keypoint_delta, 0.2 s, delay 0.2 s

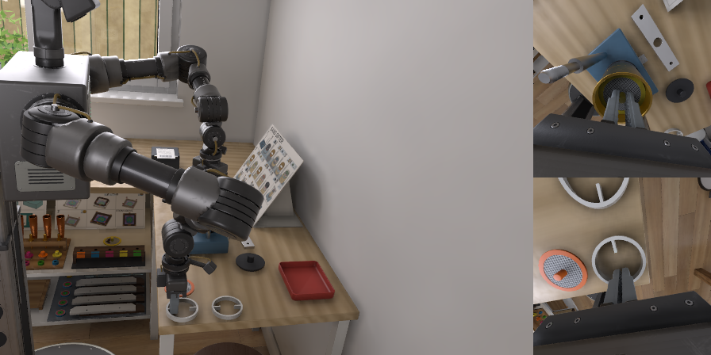R -142 777 914, 0 100 0, 25 0 -97, 3. L -112 636 1296, 0 100 0, 82 0 -57, 12. Base. Camera 1556, 5 39 92, 99 -13 0

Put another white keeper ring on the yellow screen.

R484430541501499496499499504 L500500500510500493490500507 B500500500
